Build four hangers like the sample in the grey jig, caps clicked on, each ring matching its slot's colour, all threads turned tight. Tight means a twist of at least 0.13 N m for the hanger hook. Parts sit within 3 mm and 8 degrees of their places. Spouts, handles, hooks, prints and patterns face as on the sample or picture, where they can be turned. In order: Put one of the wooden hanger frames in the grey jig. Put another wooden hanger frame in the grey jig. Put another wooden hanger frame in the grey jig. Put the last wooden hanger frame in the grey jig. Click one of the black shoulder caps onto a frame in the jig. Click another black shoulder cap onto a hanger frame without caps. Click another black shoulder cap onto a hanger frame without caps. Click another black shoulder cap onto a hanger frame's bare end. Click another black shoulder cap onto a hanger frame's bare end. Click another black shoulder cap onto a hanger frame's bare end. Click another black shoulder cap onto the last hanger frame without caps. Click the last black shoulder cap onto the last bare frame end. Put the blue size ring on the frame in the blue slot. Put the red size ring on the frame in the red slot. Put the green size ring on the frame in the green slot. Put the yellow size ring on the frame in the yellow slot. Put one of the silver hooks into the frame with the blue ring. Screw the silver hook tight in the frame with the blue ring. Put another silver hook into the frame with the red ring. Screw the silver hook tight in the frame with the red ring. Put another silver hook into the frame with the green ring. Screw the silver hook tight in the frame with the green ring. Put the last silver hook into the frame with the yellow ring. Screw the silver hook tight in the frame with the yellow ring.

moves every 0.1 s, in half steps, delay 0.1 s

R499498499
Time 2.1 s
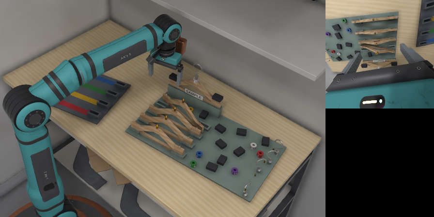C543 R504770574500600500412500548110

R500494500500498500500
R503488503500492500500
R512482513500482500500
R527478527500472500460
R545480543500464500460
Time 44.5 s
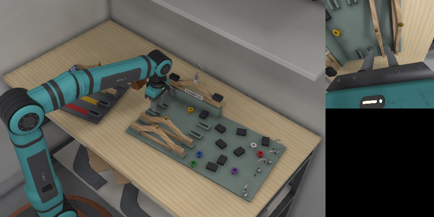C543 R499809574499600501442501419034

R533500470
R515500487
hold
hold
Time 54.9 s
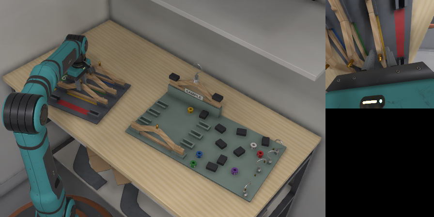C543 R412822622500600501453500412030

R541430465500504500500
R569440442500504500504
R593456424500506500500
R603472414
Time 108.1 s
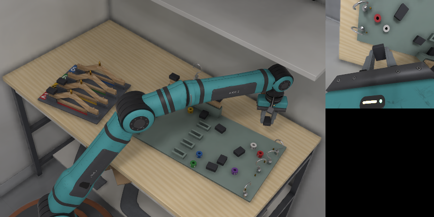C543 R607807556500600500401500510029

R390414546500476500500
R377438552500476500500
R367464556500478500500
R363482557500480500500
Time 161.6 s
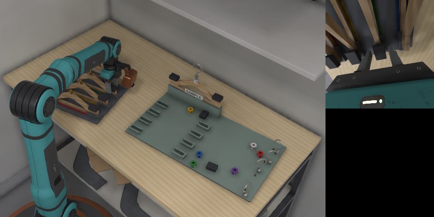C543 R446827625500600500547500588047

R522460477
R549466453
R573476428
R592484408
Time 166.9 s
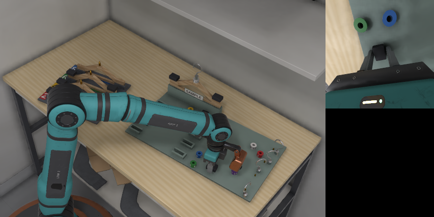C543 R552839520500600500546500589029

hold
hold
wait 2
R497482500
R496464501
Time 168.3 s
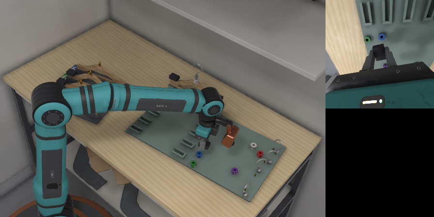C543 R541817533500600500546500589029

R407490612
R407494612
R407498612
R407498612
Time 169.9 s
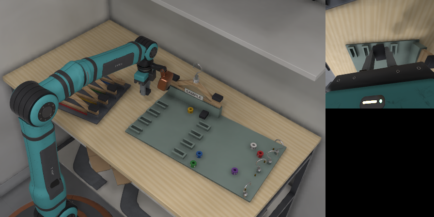C543 R482814607500600499546500589029

R407500612
R408502613
R411504610
R417506602
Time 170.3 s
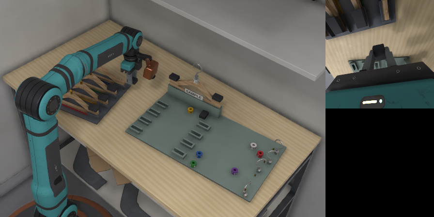C543 R467814626501600500547499588029

R434510579
R453512556
R475510529
R488504514
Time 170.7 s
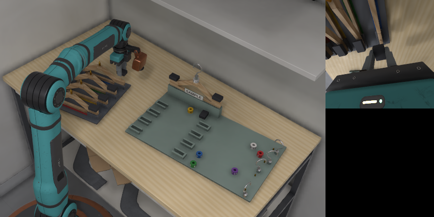C543 R456816640501600500547499588029

hold
hold
hold
hold
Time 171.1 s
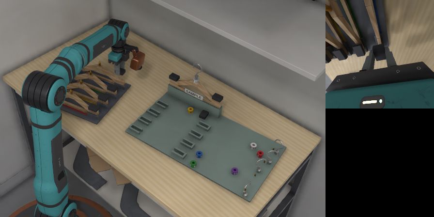C543 R455817642500600501547499588029

hold
R501498499
R503498497
hold
hold
R500498497
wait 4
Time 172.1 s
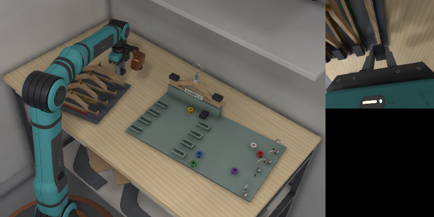C543 R455817642500600501547499588029

hold
R499508499
R497520500
R497538500
R497548500
R499546499
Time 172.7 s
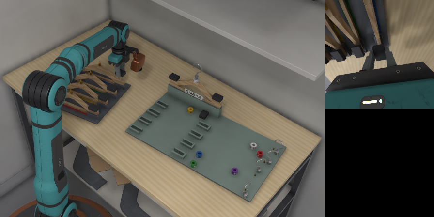C543 R455820642500600501547499588029

R499536499
R499532499
R500534497
R501534499
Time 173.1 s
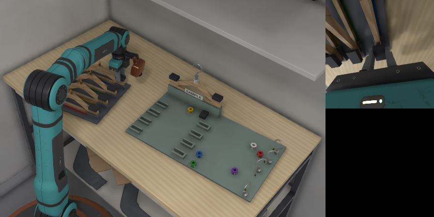C543 R455827642500600501547499588029

R501534499
R500536500
hold
hold
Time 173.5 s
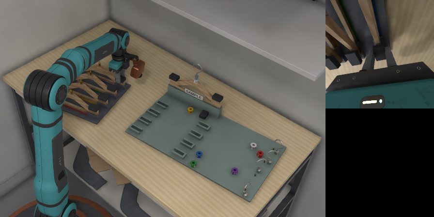C543 R455828642500600501547499588029

hold
hold
R501524499
R501512499
R501500499
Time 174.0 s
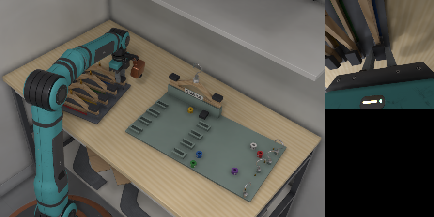C543 R455828642500600501547499588029

R500490497
R500488497
hold
hold
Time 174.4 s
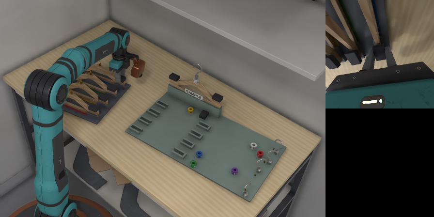C543 R455828642500600500547500588029

R499492499
hold
hold
hold
R499502499
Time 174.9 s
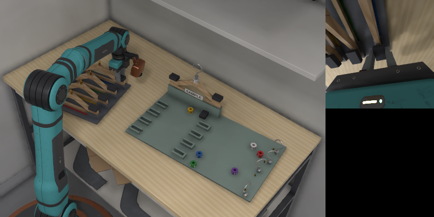C543 R455827642501600500547499588029

R499508499
hold
R501504499499500501518
hold
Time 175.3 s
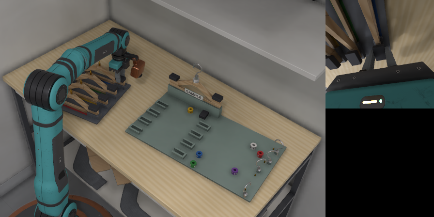C543 R455828642500600501547499588029

hold
R499498499
hold
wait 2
R500482497
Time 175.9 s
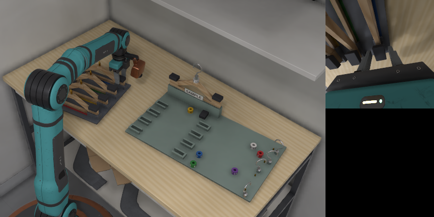C543 R455828642500600500547500588047

R500464497500502500500
R503432494501514501500
R508408488503526503500
R522400474504538504500
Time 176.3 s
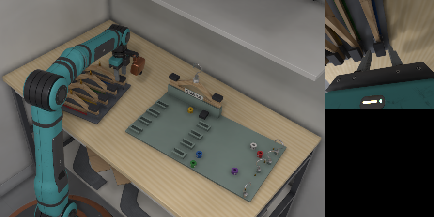C543 R455822642500600500550500586047

R539408457505544506500
R561436436505546506500
R579464417505546506500
R592486405504546504500
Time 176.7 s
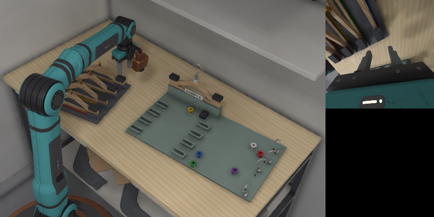C543 R462808635497600504570500572047

R600494401504546504500
R605496404506546503500
R611498408506546503500
R616498413504546502500
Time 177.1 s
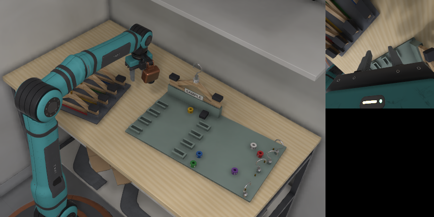C543 R478808619495600508586500551047

R620498421504546502500
R625498430506546500500
R630498435506548500500
R634498443507548499500
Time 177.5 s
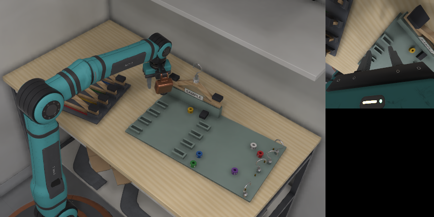C543 R498807606496599512596500527047

R635498450507548499500
R638498458507546499500
R640498464507546499500
R640498470507544499500
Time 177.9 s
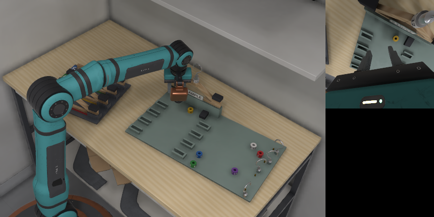C543 R521807598500599517600500500047

R634504475506544497500
R617526480506546497500
R594552485506548497500
R566580489506546497500
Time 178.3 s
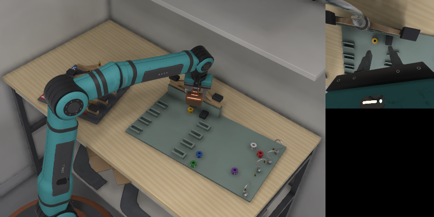C543 R542810594505598520597500474047

R541594492506544497500
R521586497504534496500
R510564496504524496500
R503538497503514497500
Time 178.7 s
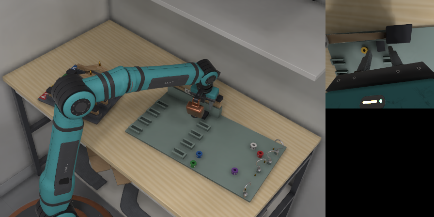C543 R550824593511597521588500453047

hold
hold
R497498500
hold
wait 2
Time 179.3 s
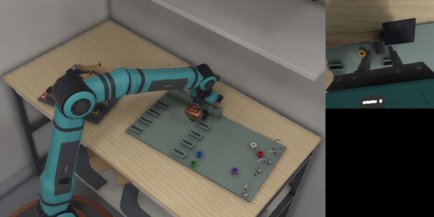C543 R550828593512597521586500449047

hold
R496496501
hold
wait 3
R497506500
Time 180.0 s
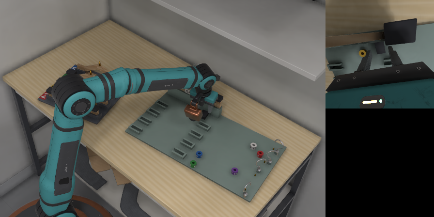C543 R550828593512597521586500449047

R499518501
R500536503
R500548506
R500548506
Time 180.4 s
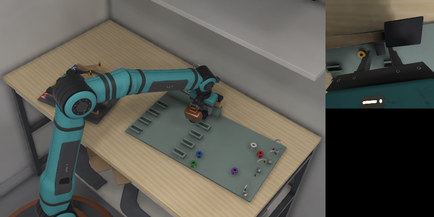C543 R550832594512597521586500449047

R498536504500502500500
R499520501
hold
hold
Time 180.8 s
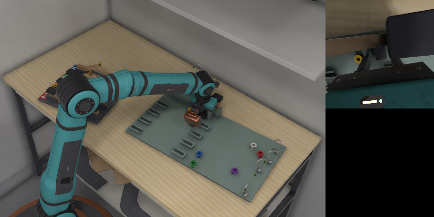C543 R550838594512597521586500448047

hold
R497498500499500499460
R497496500499500499460
R497496500500500500461
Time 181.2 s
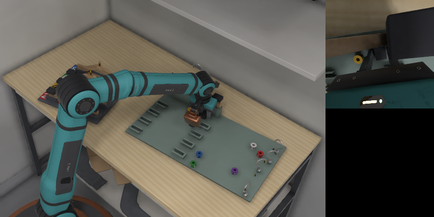C543 R550838594513597521586500448029

hold
hold
hold
R499482499
R499464499497500500500
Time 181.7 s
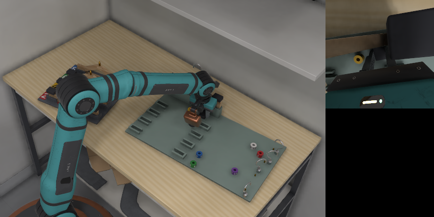C543 R550838594512597521586500448029

R493430498491500505500
R486400499484500509500
R469378507477500513500
R451374515474500516500
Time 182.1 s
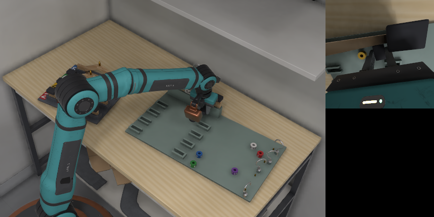C543 R549829594510598517586500448029

R425386528475500514500
R405408541481500512500
R387436551485498508500
R380462558493494504500
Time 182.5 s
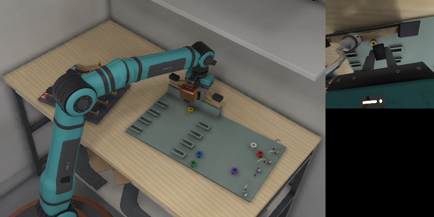C543 R540811598502600504586500448029

R386482555497484503500
R399492549501472501500
R416496541501460501500
R430498536503454500500
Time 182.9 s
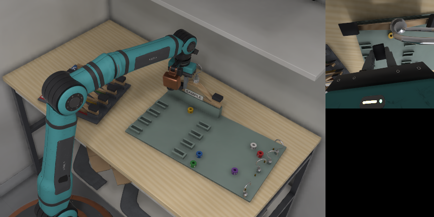C543 R521806607501600500589499455029

R441498530503452500500
R446496527503450500500
R449496524503450500500
R451498523503450500500
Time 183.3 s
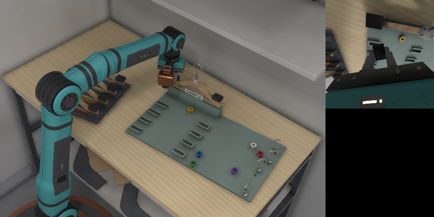C543 R511806613500600502598500480029

R451498523503450500500
R451498523503450500500
R451496523503450500500
R451496523503450500500
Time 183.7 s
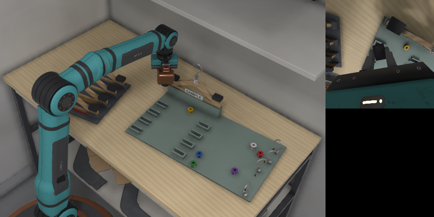C543 R503807617500600503600500509029

R451496523504450502500
R451498523504450502500
R451498523504450502500
R451498523503450500500
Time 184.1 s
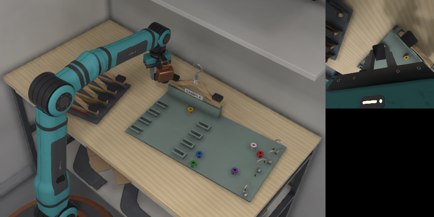C543 R496806621498600504593500537029

R451498523501450501500
R452498522501452501500
R451498523503452503500
R452496522503450503500
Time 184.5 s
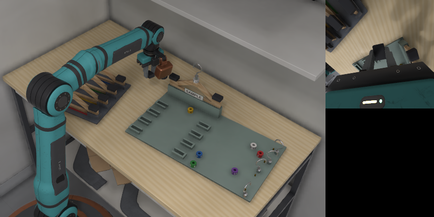C543 R488806625496600505579500562029

R451496523503450503500
R451496523501450501500
R452498522501450501500
R452498522501450501500
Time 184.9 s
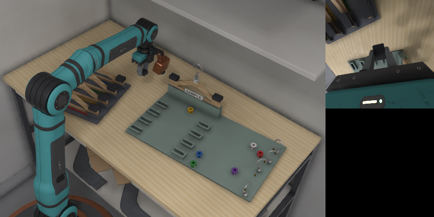C543 R480806629494600504558500581029

R452498522503450503500
R451498520503450503500
R451498520503450503500
R451498520500450503500
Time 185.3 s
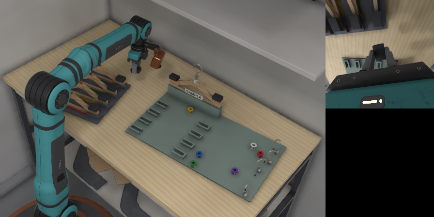C543 R472806633492600503533500595029

R452498522500450503500
R452498522500450503500
R452498522500452503500
R451496520500452503500
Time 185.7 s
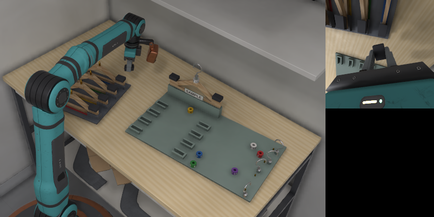C543 R465806637490599500504500600029

R452496522500450503500
R452496522500450503500
R454498520500450503500
R452498519500450503500
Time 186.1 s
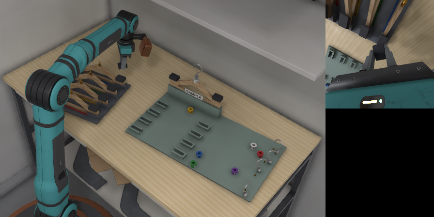C543 R457806641489599497476500597029

R452498519500450503500
R454498520500450503500
R454498520500450503500
R454498520498450504500
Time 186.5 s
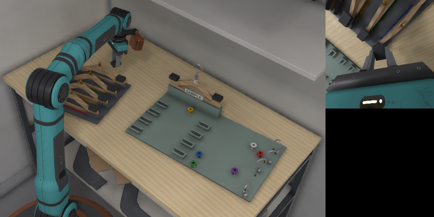C543 R449806645489599493449500586029

R454496520497450503500
R454496520499452501500
R454496520499452501500
R455498519499452501500
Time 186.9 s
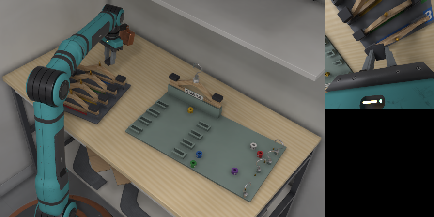C543 R442806648490599489427500568029

R455498519499450501500
R457498521499450501500
R454498520497450503500
R455498522497450503500
